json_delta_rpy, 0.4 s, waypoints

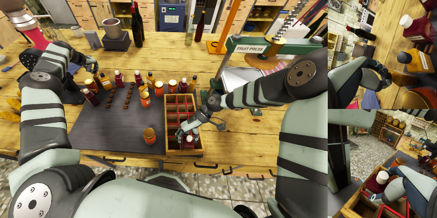R 326 -43 103, -45 -12 -89, -24 97 -1, 53, tips 13 6 105, 20 72 105, 6 71 105, -8 34 55. L 631 577 136, 3 26 -97, -99 11 0, 17, tips 13 -24 104, 21 -54 105, 5 -54 105, -8 -35 48. Base. Head 13 56. Camera 125 18 621, 55 12 -83, 22 -98 0

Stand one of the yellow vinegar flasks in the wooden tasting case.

{"right": {"position": {"x": -0.1, "y": 0.5, "z": 40.4}, "grip": 0.66, "thumb": {"thumb_x": -0.2, "thumb_y": 0.1, "thumb_z": 0.0}, "index": {"index_x": 0.0, "index_y": -0.2, "index_z": 0.0}, "middle": {"middle_x": -0.1, "middle_y": -0.2, "middle_z": 0.0}, "ring": {"ring_x": 0.0, "ring_y": 0.0, "ring_z": 0.4}}, "left": {"position": {"x": 0.4, "y": 0.5, "z": 49.3}, "rotation": {"roll": 0.0, "pitch": -0.1, "yaw": 0.0}, "grip": 0.02, "thumb": {"thumb_x": 0.9, "thumb_y": -13.3, "thumb_z": -4.1}, "index": {"index_x": -1.4, "index_y": 7.6, "index_z": -2.2}, "middle": {"middle_x": 0.6, "middle_y": 6.6, "middle_z": -2.1}, "ring": {"ring_x": 0.0, "ring_y": -1.2, "ring_z": -1.3}}, "base": {"forward": 0.0, "left": 0.1, "turn_left": 0.0}}
